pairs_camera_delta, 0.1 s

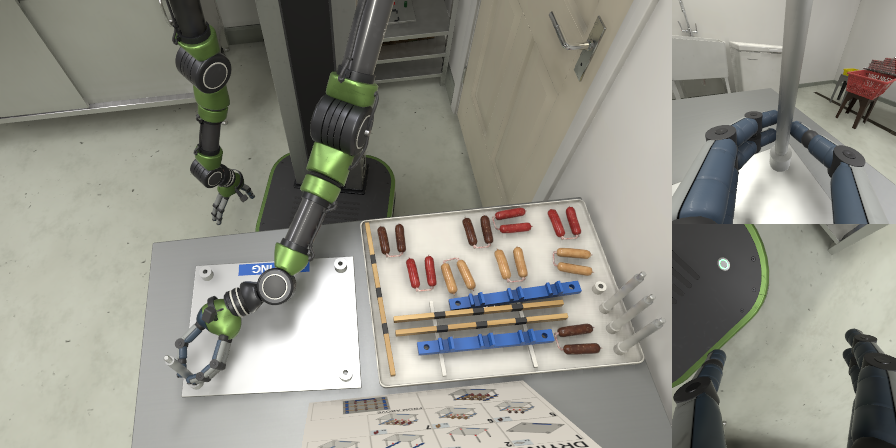R -335 -56 1683, -6 60 80, -69 55 -46, 126, tips 0 -75 146, 12 74 147, -12 74 147. L -281 286 976, -45 85 -26, -88 -39 28, 10, tips 0 14 145, 12 -13 147, -12 -14 147. Base. Camera 1820, -6 -50 -87

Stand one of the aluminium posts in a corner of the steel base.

R: position x=+0 y=+0 z=+0 thumb thumb_x=+0 thumb_y=+0 thumb_z=+0 index index_x=+0 index_y=+0 index_z=+0 middle middle_x=+0 middle_y=+0 middle_z=+0 | L: position x=+0 y=+4 z=+6 rotation rx=+0.1 ry=+0.0 rz=+0.0 grip=-10 thumb thumb_x=+0 thumb_y=-13 thumb_z=-5 index index_x=+0 index_y=+11 index_z=-4 middle middle_x=+0 middle_y=+10 middle_z=-4 | base forward=+0 left=+0 turn_left=+0.0
